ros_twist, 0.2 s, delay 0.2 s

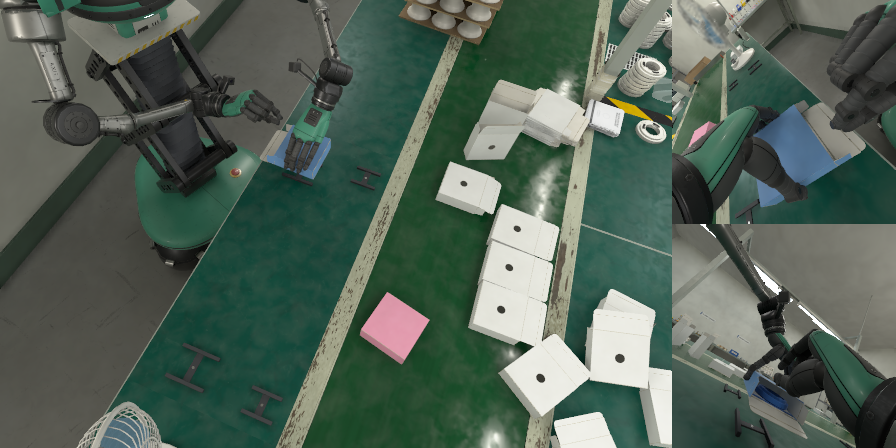R 424 76 126, 87 32 -37, 35 13 93, 0, tips 15 37 124, 16 57 125, 6 44 75, -10 40 67, -21 39 60. L 521 71 86, -6 -6 -100, -24 97 -4, 96, tips 16 16 120, 21 -112 121, 4 -109 123, -13 -107 122, -28 -103 103. Base. Camera 1069 -484 1039, -30 41 -86, 74 67 6

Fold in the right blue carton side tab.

right_twist: {linear: {x: -0.014, y: 0.053, z: -0.019}, angular: {x: 0.13, y: -0.39, z: -0.04}}
right_gripper: {position: 0.007}
right_thumb: {thumb_x: 0.000, thumb_y: -0.030, thumb_z: 0.000}
right_index: {index_x: -0.004, index_y: 0.020, index_z: -0.002}
right_middle: {middle_x: 0.000, middle_y: 0.000, middle_z: 0.000}
right_ring: {ring_x: 0.000, ring_y: 0.000, ring_z: 0.000}
right_little: {little_x: 0.000, little_y: 0.000, little_z: 0.000}
left_twist: {linear: {x: 0.000, y: 0.000, z: 0.000}, angular: {x: 0.00, y: 0.00, z: 0.00}}
left_gripper: {position: 0.096}
left_thumb: {thumb_x: 0.000, thumb_y: 0.000, thumb_z: 0.000}
left_index: {index_x: 0.000, index_y: 0.000, index_z: 0.000}
left_middle: {middle_x: 0.000, middle_y: 0.000, middle_z: 0.000}
left_ring: {ring_x: 0.000, ring_y: 0.000, ring_z: 0.000}
left_little: {little_x: 0.000, little_y: 0.000, little_z: 0.000}
cmd_vel: {linear: {x: 0.000, y: 0.000}, angular: {z: 0.00}}
